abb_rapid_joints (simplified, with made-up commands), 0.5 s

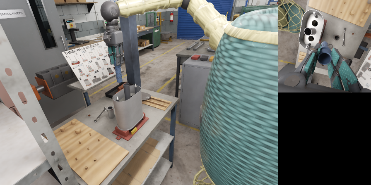R joints 137 55 54 117 -65 -83 -22, 626 -268 395, 1 1 -100, 97 -26 1, 28. Torso joints 749. Base. Camera 240 414 627, 32 -81 -49, -94 -33 -7
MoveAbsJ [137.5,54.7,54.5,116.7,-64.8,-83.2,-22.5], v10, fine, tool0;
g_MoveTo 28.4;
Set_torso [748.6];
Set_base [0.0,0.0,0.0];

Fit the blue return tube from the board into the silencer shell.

MoveAbsJ [140.2,58.2,54.0,127.0,-64.9,-82.7,-15.8], v200, fine, tool0;
g_MoveTo 20.8;
Set_torso [747.4];
